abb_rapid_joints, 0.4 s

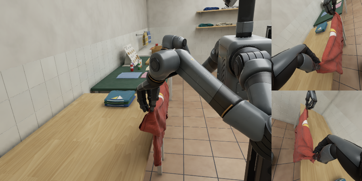R joints 20 38 -6 144 67 -102 6, 424 -127 269, 0 1 -100, 56 83 0, 0, tips 16 41 124, 24 55 125, 6 53 125, -13 47 121. L joints -5 65 23 141 88 -83 -3, 421 269 267, 0 -1 -100, -70 71 -1, 0, tips 15 -41 124, 24 -52 125, 6 -53 125, -13 -48 121. Torso joints 668. Base. Camera 296 971 586, 24 -91 -33, -97 -23 -7
T_ROB_R: MoveAbsJ [20.4,37.7,-5.7,144.2,66.7,-102.0,5.6], vmax, fine, tool0;
T_ROB_R: g_MoveTo 0.0;
T_ROB_R: Set_thumb [16.2,41.4,123.6];
T_ROB_R: Set_index [24.2,55.3,124.9];
T_ROB_R: Set_middle [5.6,53.1,125.3];
T_ROB_R: Set_ring [-12.6,47.3,120.6];
T_ROB_L: MoveAbsJ [-5.4,64.5,22.5,141.3,88.1,-82.6,-2.7], vmax, fine, tool0;
T_ROB_L: g_MoveTo 0.0;
T_ROB_L: Set_thumb [14.5,-41.4,123.9];
T_ROB_L: Set_index [23.9,-52.1,125.4];
T_ROB_L: Set_middle [5.6,-52.8,125.1];
T_ROB_L: Set_ring [-12.6,-48.0,121.3];
Set_torso [667.7];
Set_base [0.0,0.0,0.0];

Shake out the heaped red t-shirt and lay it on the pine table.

T_ROB_R: MoveAbsJ [20.7,37.2,-6.1,144.3,66.1,-102.7,5.4], vmax, fine, tool0;
T_ROB_R: Set_thumb [21.8,77.1,104.1];
T_ROB_R: Set_index [22.3,34.3,114.7];
T_ROB_R: Set_middle [5.6,40.4,118.3];
T_ROB_R: Set_ring [-12.2,48.0,120.5];
T_ROB_L: MoveAbsJ [-5.6,64.4,22.6,141.4,88.0,-82.5,-2.8], vmax, fine, tool0;
T_ROB_L: Set_thumb [22.2,-78.8,103.8];
T_ROB_L: Set_index [22.0,-28.1,113.7];
T_ROB_L: Set_middle [5.6,-40.9,118.3];
T_ROB_L: Set_ring [-12.2,-48.0,121.4];
Set_torso [666.8];
